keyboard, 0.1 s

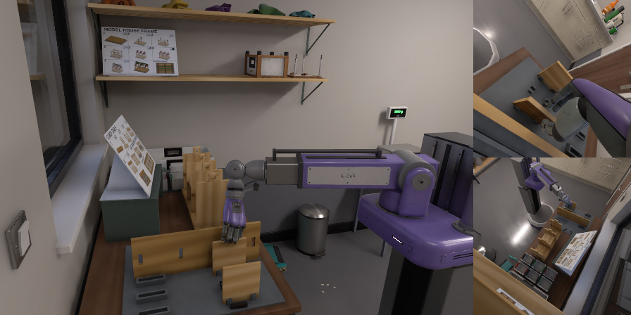R 4 601 955, -23 95 18, 24 24 -94, 24, tips 15 28 122, 20 67 123, 4 67 122, -12 68 119, -28 70 108. Base. Camera 757, 1 31 95, 100 -3 0

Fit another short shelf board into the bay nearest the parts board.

> f16 x2 thumb 0 2 0 index 1 -1 0 middle 0 -2 0 ring 0 -2 0 little 0 -2 0
